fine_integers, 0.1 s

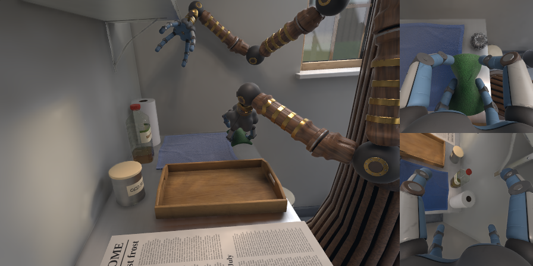R 785 -232 476, 28 69 -66, 93 -37 1, 195, tips 0 -110 179, 109 0 179, 0 109 179, -109 0 179. L 455 -68 105, 16 -62 -76, -55 -70 46, 77, tips 0 52 179, 52 0 178, 2 -44 183, -44 3 183. Camera 403 911 504, 22 -90 -38, -98 -21 -6
78484,-23234,47559,-20750,-14222,-9446,19540,0,-10956,17894,10936,2,17900,0,10936,17900,-10936,2,17900,45493,-6753,10491,24068,-6589,4539,7688,0,5230,17875,5171,1,17844,241,-4417,18274,-4374,299,18309

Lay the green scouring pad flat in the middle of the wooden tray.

78481,-23255,47552,-20755,-14234,-9453,19540,0,-10955,17894,10935,2,17900,1,10935,17900,-10935,2,17900,45571,-6228,10576,24171,-6332,4614,7637,0,5257,17902,5208,1,17853,243,-4302,18224,-4276,310,18271
